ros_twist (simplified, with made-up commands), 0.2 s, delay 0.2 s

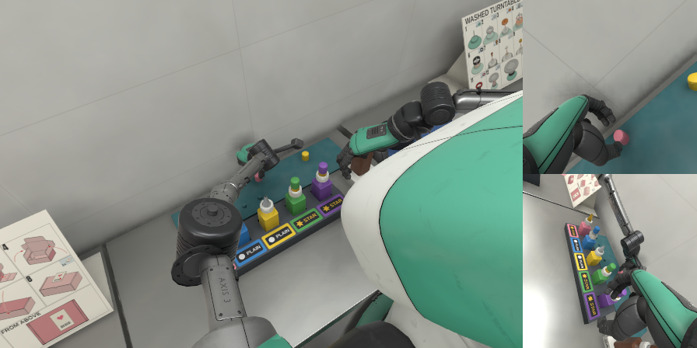R 370 -203 215, 0 0 -100, 71 70 0, 41, tips 14 19 124, 24 75 125, 7 75 126, -10 41 66, -21 40 59. L 657 -70 57, 12 0 -99, -98 13 -12, 34, tips 15 -22 124, 24 -72 125, 7 -72 125, -10 -40 66, -22 -39 60. Base. Camera 45 194 776, 61 -27 -74, -50 -86 -10

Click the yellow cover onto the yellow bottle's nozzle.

right_twist: {linear: {x: 0.034, y: -0.006, z: -0.008}, angular: {x: 0.00, y: 0.00, z: -0.07}}
right_gripper: {position: 0.036}
right_thumb: {thumb_x: 0.004, thumb_y: 0.015, thumb_z: 0.000}
right_index: {index_x: -0.002, index_y: -0.006, index_z: 0.000}
right_middle: {middle_x: 0.000, middle_y: -0.015, middle_z: -0.002}
right_ring: {ring_x: 0.000, ring_y: 0.000, ring_z: 0.000}
right_little: {little_x: 0.000, little_y: 0.000, little_z: 0.000}
left_twist: {linear: {x: 0.000, y: 0.000, z: -0.031}, angular: {x: 0.00, y: 0.00, z: 0.00}}
left_gripper: {position: 0.016}
left_thumb: {thumb_x: 0.000, thumb_y: -0.014, thumb_z: 0.000}
left_index: {index_x: 0.000, index_y: 0.012, index_z: 0.000}
left_middle: {middle_x: -0.003, middle_y: 0.012, middle_z: 0.000}
left_ring: {ring_x: 0.000, ring_y: 0.000, ring_z: 0.000}
left_little: {little_x: 0.000, little_y: 0.000, little_z: 0.000}
cmd_vel: {linear: {x: 0.000, y: 0.000}, angular: {z: 0.00}}
